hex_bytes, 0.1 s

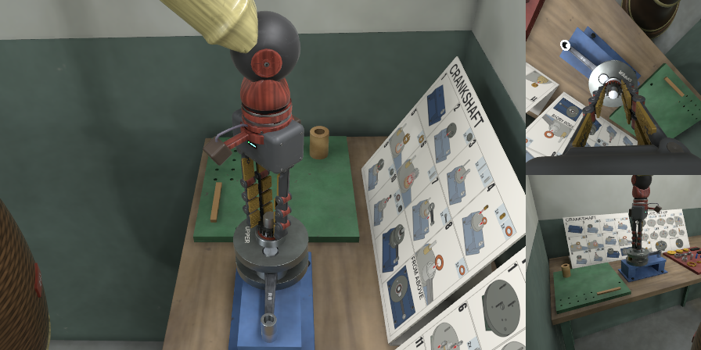R -13 572 583, -1 100 0, -65 0 76, 34. Camera 743, -3 64 77, 100 4 0

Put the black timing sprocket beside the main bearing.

7FF80081B800800800D13
